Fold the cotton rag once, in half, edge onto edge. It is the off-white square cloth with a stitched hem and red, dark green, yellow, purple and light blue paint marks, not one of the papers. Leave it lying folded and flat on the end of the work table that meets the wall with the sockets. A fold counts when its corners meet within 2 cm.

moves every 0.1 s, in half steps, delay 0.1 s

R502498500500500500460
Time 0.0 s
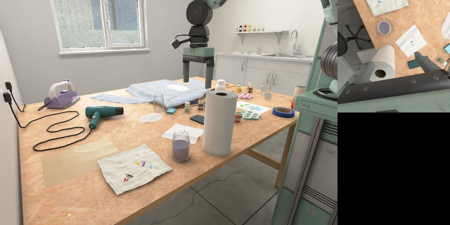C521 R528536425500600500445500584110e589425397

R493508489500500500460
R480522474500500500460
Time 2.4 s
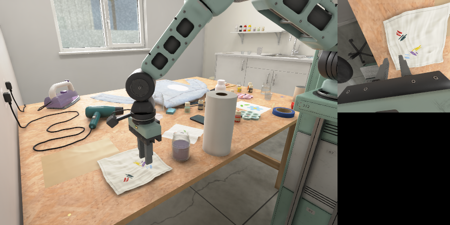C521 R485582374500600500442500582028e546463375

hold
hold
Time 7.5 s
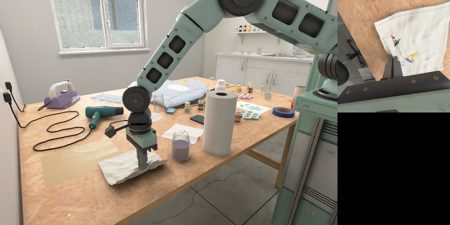C521 R481590379500600500442500581002e542472378

R463452556
R459464562
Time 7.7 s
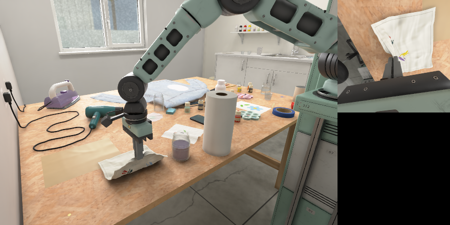C521 R478585384500600500442501581002e542470381

R456486564
R456504566
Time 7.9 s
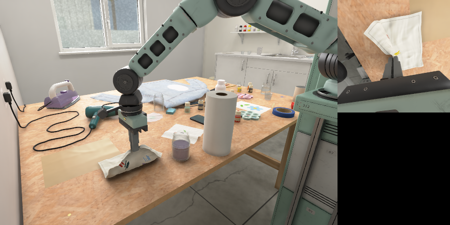C521 R473582390500600500442500581002e542471385

R458524564
R459534560500502500500
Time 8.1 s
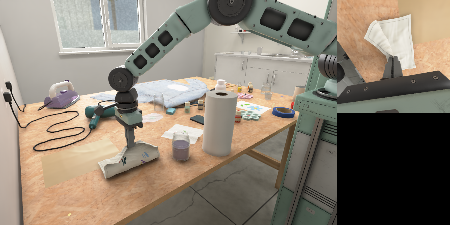C521 R469583397501600500442501581002e540476389

R464548551
R472556543
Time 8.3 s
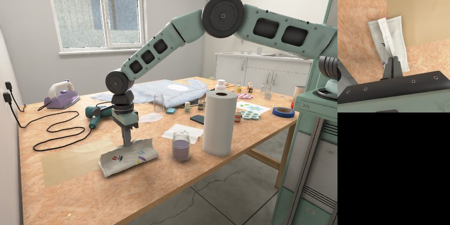C521 R465587403501600499442501582002e538483393

R480556528
R489546517
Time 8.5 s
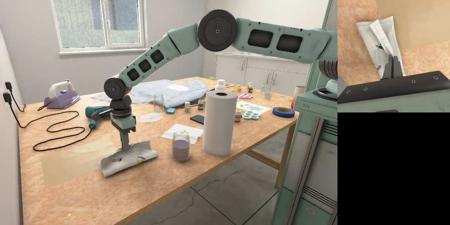C521 R462593407501600499442501582002e536491395

R497524506
hold
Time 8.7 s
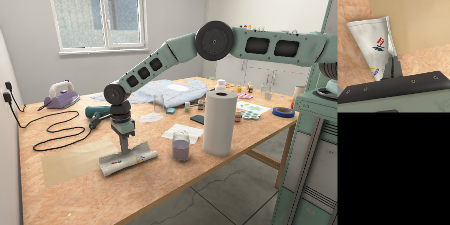C521 R461598408501600499442501582002e535497397

R502498500
hold
hold
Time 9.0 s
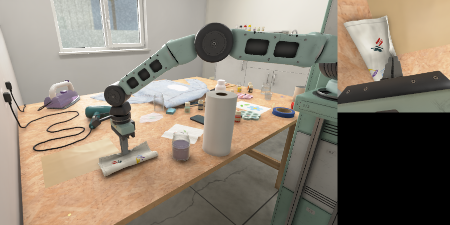C521 R461598408501600500442501582002e535499397

hold
hold
R502496498
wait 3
R502498498500500500540
hold
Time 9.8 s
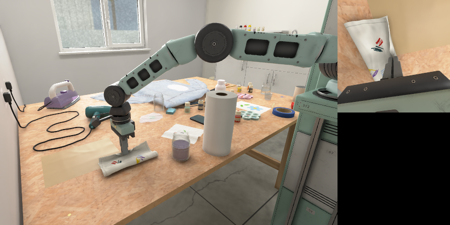C521 R461598408501600500442501582002e535499397

hold
R504496500
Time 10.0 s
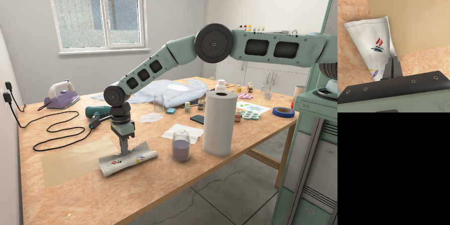C521 R461598408501600500442501582002e535499397

hold
hold
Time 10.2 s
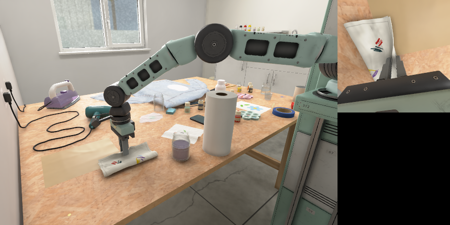C521 R461598408501600500442501582029e535499397

R502496500
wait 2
R504480500
